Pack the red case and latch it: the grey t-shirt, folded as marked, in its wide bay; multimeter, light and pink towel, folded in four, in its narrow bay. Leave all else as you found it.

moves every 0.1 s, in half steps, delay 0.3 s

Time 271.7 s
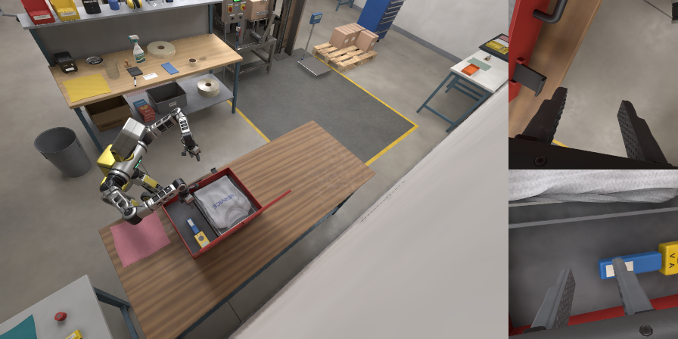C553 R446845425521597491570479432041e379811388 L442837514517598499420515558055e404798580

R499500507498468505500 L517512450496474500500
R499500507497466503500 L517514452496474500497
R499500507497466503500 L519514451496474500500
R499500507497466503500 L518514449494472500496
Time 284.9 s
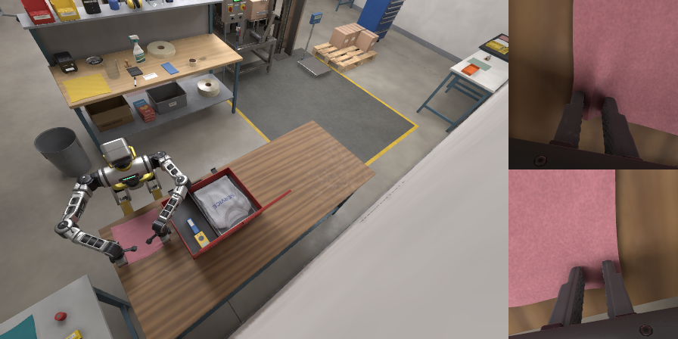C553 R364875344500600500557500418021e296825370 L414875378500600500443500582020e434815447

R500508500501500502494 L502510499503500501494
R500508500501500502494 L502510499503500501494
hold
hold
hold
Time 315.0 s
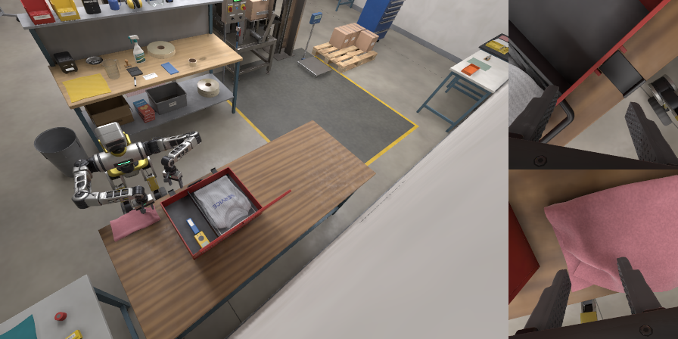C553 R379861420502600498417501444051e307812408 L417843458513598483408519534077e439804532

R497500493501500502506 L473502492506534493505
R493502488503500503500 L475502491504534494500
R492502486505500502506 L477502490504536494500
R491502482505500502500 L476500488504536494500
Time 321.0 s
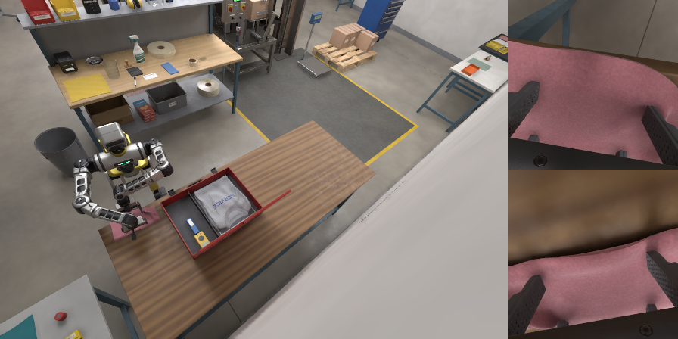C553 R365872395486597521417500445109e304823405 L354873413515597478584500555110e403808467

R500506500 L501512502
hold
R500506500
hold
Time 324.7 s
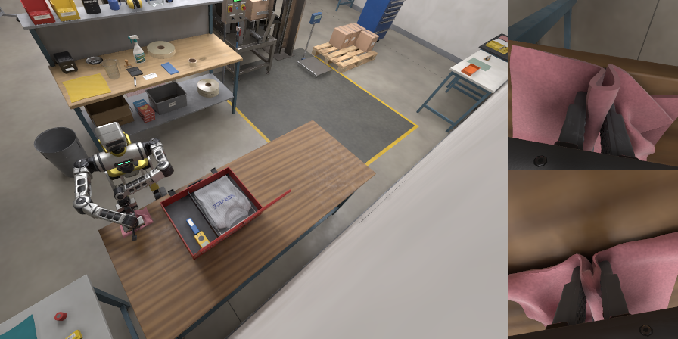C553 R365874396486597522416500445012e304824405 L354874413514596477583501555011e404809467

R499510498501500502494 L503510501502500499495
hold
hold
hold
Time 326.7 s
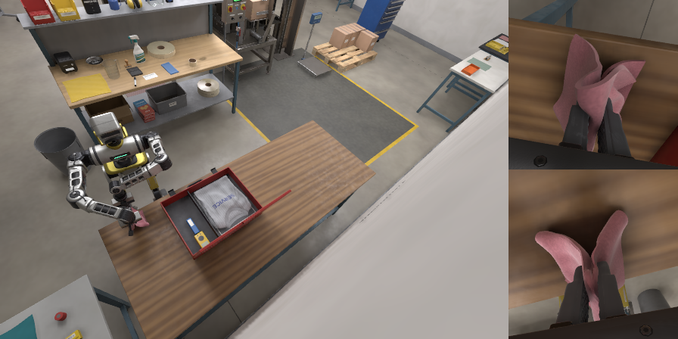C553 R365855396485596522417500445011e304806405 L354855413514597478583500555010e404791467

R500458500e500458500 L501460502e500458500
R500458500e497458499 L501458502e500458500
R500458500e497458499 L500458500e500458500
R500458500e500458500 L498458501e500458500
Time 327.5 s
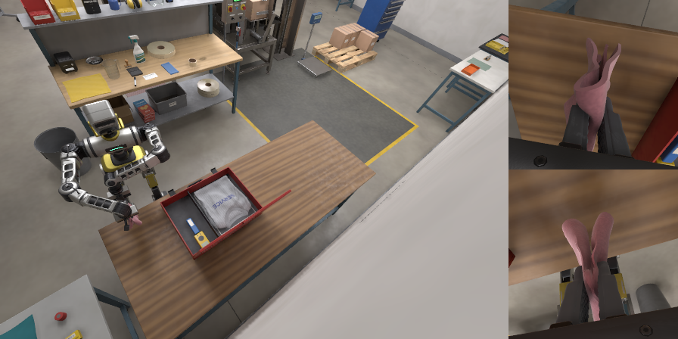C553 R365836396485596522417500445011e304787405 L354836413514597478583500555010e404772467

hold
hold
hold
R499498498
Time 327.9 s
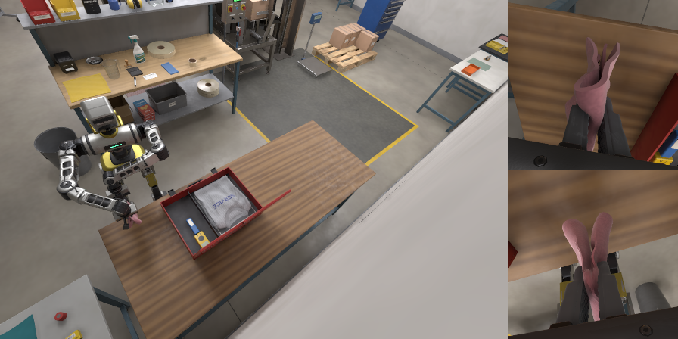C553 R365833396485596522417500445011e305782405 L354833413514597478583500555010e404767467

hold
hold
hold
hold
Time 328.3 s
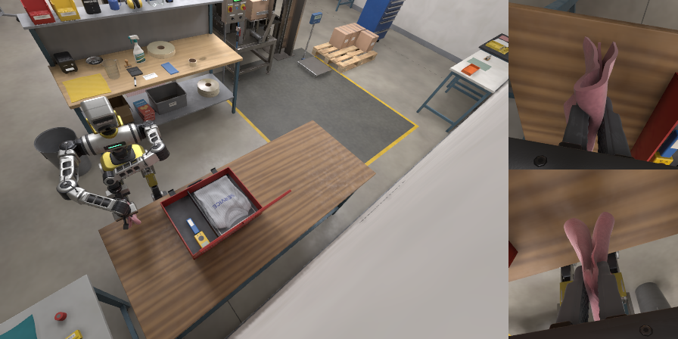C553 R365833396485596522417500445011e304782405 L354833413514597478583500555010e404767467

hold
hold
hold
hold
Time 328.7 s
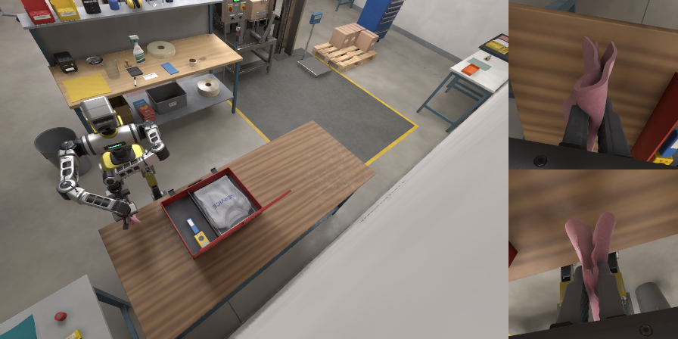C553 R365833396485596522417500445011e304782405 L354833413514597478583500555010e404767467

hold
hold
hold
hold
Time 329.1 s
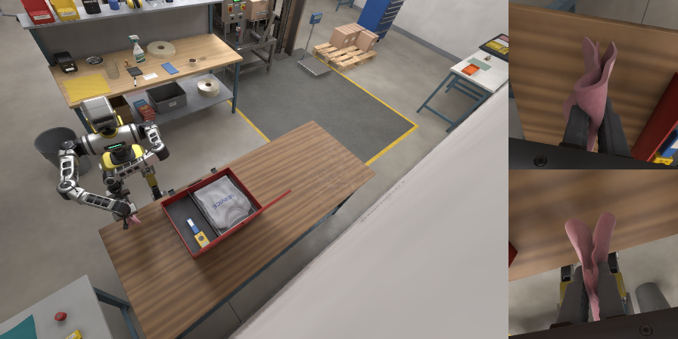C553 R365833396485596522417500445011e304782405 L354833413514597478583500555010e404767467

hold
hold
hold
R480502504497508499500 L483502507500508500500
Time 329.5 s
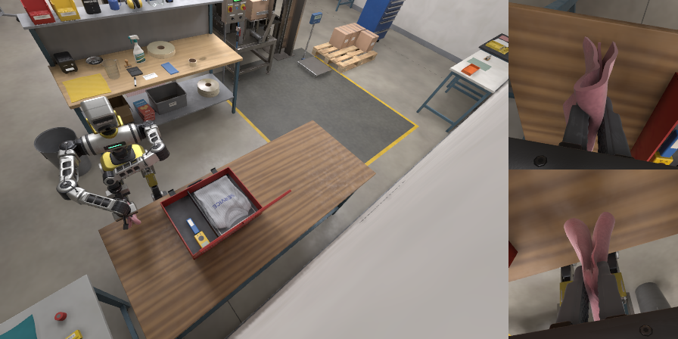C553 R365833396485596522417500445011e304782405 L354833413514597478583500555010e404767467

R460502508497514499500 L468504513500514500500
R451502507500516500500 L460504514500516500500
R453504506502518499500 L462502513500518500500
R453504506500518500500 L465504514500518500500
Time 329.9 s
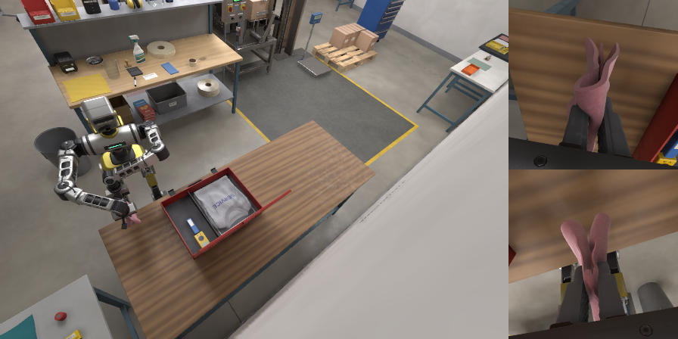C553 R362833396486597521415499448011e302782404 L352833414513597478585500552010e403767467

R451504507500518500500 L463504515502516499500
R451502507500518500500 L460504514503516501500
R453504506500518500500 L462504513501516502500
R453504506500518500500 L464504512500518500500
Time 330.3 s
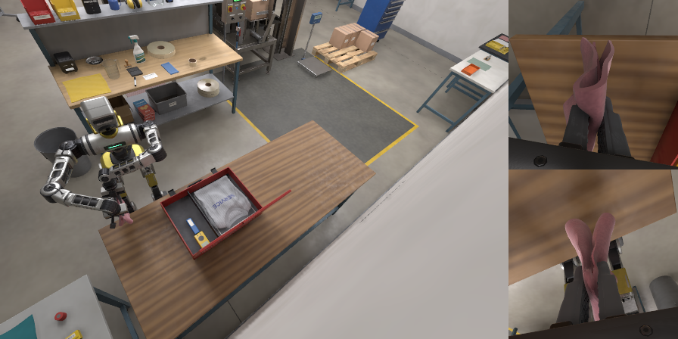C553 R353834397489597523409500458010e288782400 L345834416511596476591500542010e400767465

R452504509500518500500 L464504512500518500500
R451504507500518500500 L462504513500516500500
R451504507500518500500 L462504513500516500500
R452504509501518502500 L464504512500516500500
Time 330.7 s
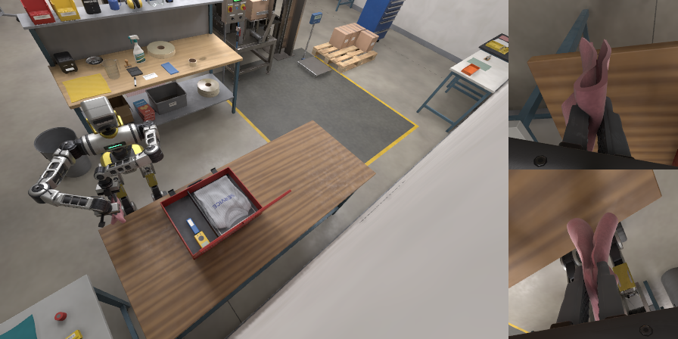C553 R341835399493597524404500471010e276783398 L335835419507597475596500529010e396768463

R455504507501516502500 L467504513500516500500
R472502505500510500500 L480502508500510500500
hold
hold
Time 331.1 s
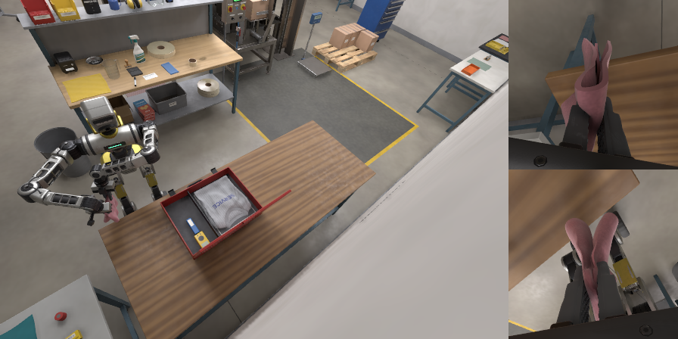C553 R332836401495597525402500481010e263783399 L328836422505597474598500519010e392768461

R501500497
hold
hold
B501500502
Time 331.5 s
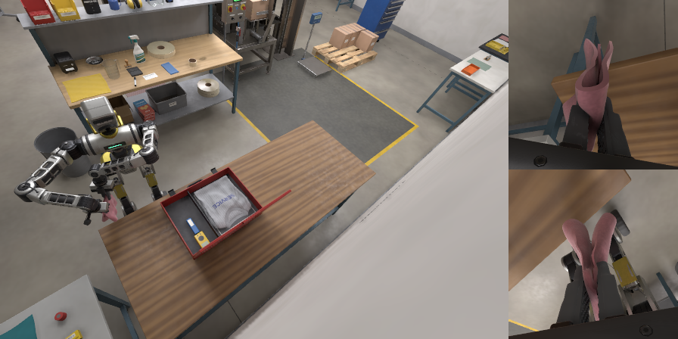C553 R329836402496597525401500485010e259784399 L326836422504597474599500514010e390769461

B506500511
B514500525
B523501539
R505502496 B529501551
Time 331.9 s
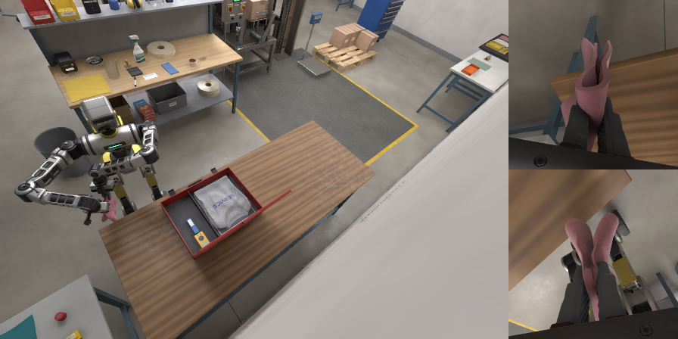C553 R329836402496597525401500484010e260784399 L326836422504597474599500515010e390769461

L504500500 B534502560
B538502567
B541503571
R502500499 B541503571
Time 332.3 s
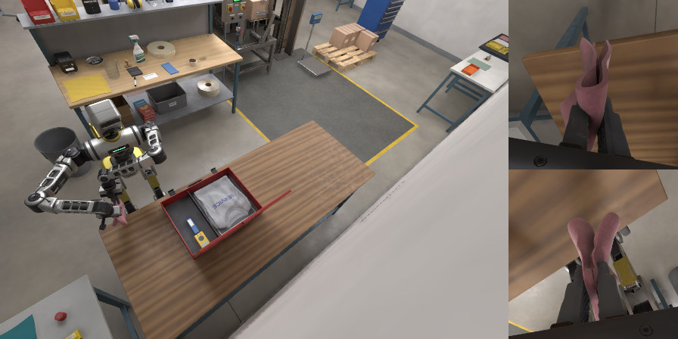C553 R350836396493597524404500472010e277784386 L344836416507596475596500528010e401769462

B539503568
B535502563
B530501555
B524501543
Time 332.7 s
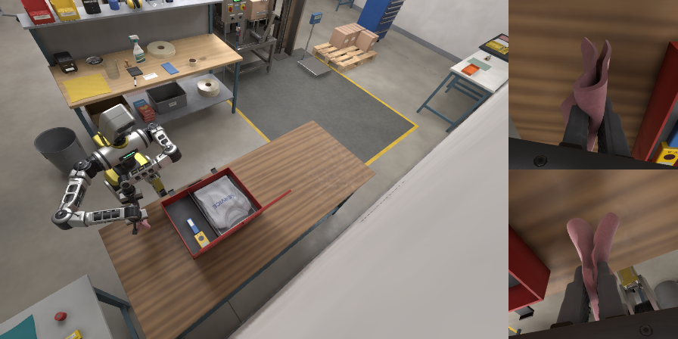C553 R385836392488597522412500453010e316784367 L375836410512597477588500547010e420769467

B517501530
R497498499 B509500516
L496500500
hold
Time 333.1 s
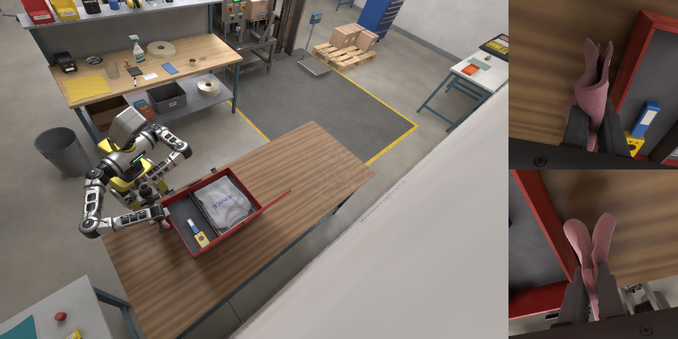C553 R408836393485597520419500441010e348784358 L396836410515597479580500560010e434769475

hold
hold
hold
R499500498
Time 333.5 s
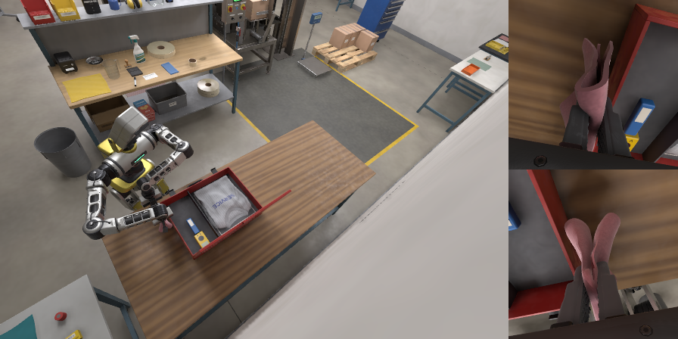C553 R412836394485597520421500438010e353784357 L399836410516597479579500562010e436769476

hold
hold
R500500500500500500500 L500500500500500500500
hold
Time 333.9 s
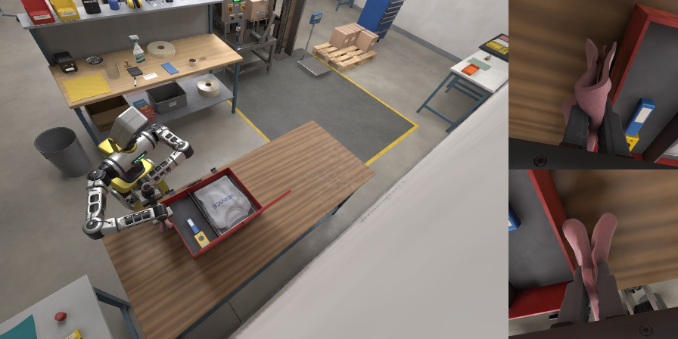C553 R412836394484597520421500438010e353784357 L399836410516597479579500562010e436769476

hold
hold
hold
hold
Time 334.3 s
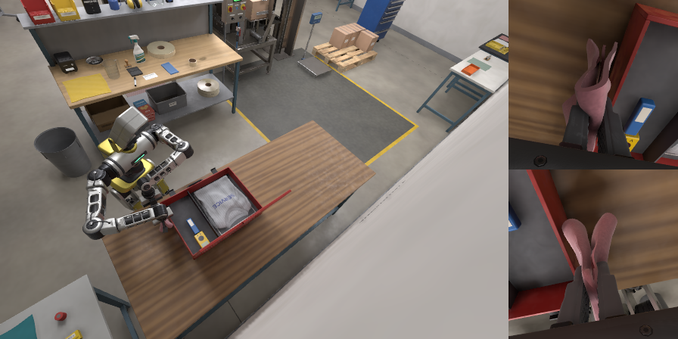C553 R412836394485597520421500439010e353784357 L399836410516596479579500562010e436769476

hold
hold
R510504513499498503500 L510504513499500503500
R519508527497498503500 L519506527497498503500
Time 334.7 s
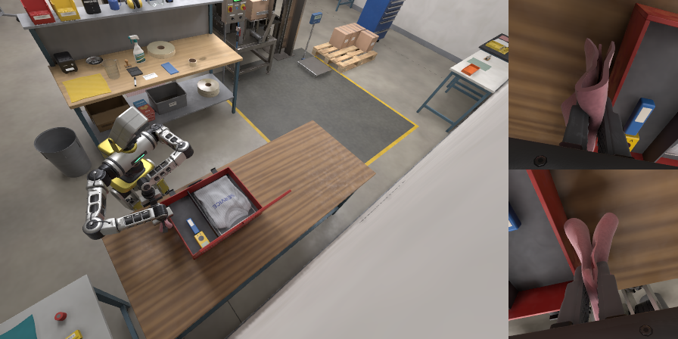C553 R412836394485597520421500439010e353784357 L399836410516597479579500562010e436769476

R526510533496498506500 L524508533496498506500
R525510531496498506500 L523510532496500506500
R524510527496498506500 L523512530498500505500
R524512527495498504500 L522514528496498506500
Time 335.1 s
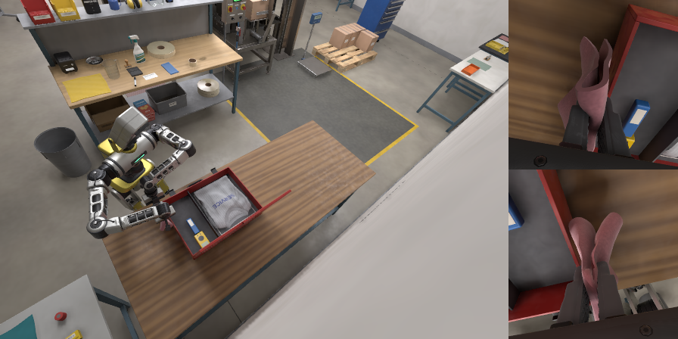C553 R414837397483597519421498439010e357784358 L401837413515596478579502562010e439769479

R524514527495498504500 L524514527496498506500
R525514524496500506500 L526514526496500506500
R527516524495500509500 L525514524496500506500
R527518524494498507500 L525516524494500507500
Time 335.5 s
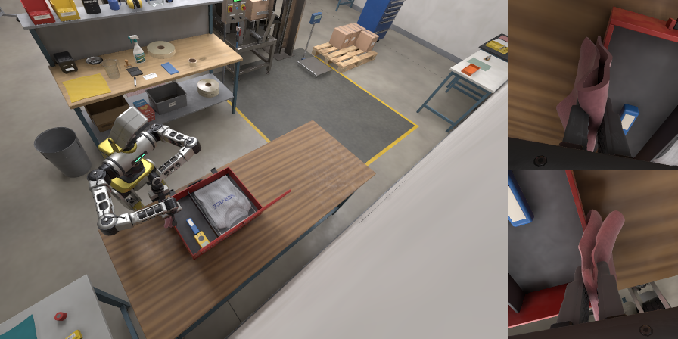C553 R420840404479596515422492438010e366784363 L407840420510596475578508562010e446771487

R527518524494498507500 L526518526495500509500
R527520524494500507500 L528520526495500509500
R526522522494500507500 L527522524495500509500
R526522522495500509500 L524522523494500507500
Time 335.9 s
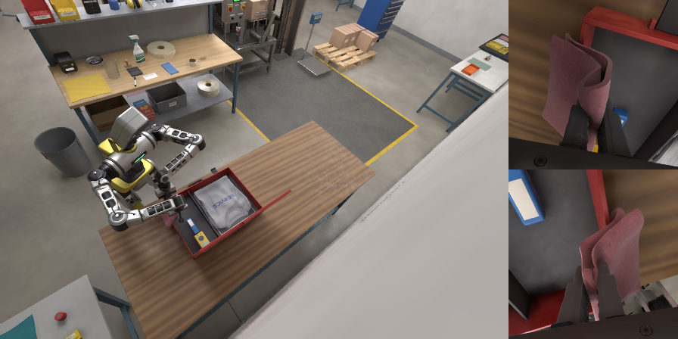C553 R426843410474596512422486438010e376785369 L413843426506595471578514561010e451774497

R523520521495500509500 L523522521494500507500
R523520519492500507500 L523520519494500507500
R521520515494498507500 L522520517496500506500
R519522516494498507500 L520520518496500506500
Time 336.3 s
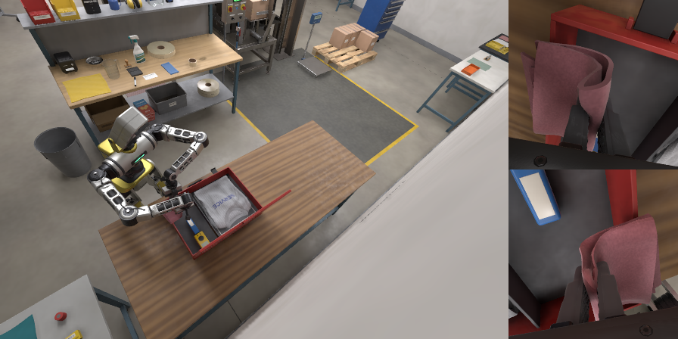C553 R432848415468594509423479439010e384788377 L419848431500594467577521561010e455779508

R519520514493500505500 L519520516496500506500
R519520514493500505500 L517520515496500506500
R518520512496500506500 L516520513496498506500
R515520511496500506500 L516520513496500506500
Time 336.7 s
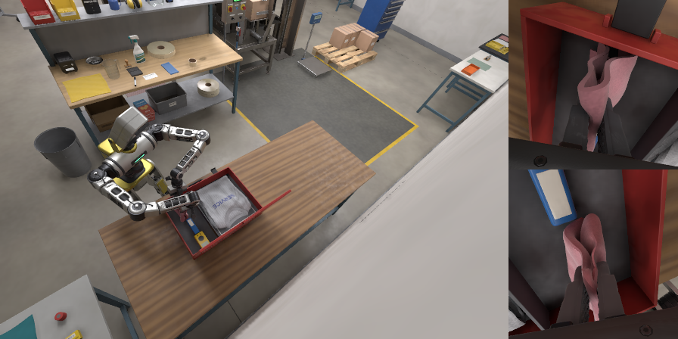C553 R436853419463593504425473440010e391790385 L423853435496593464576527560010e457783516

R515520511496500506500 L516520513496500506500
R513518510495500504500 L513518510496500506500
R507512506 L507512506
hold
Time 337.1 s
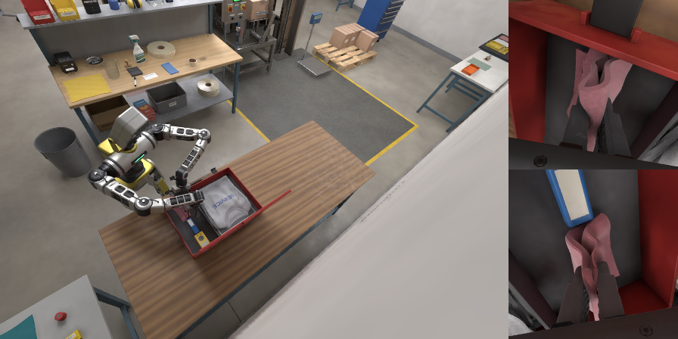C553 R440857421460592502426468441010e396793394 L427857437492592461574532559010e458787523

R499500498
hold
R500498500499498503500
hold
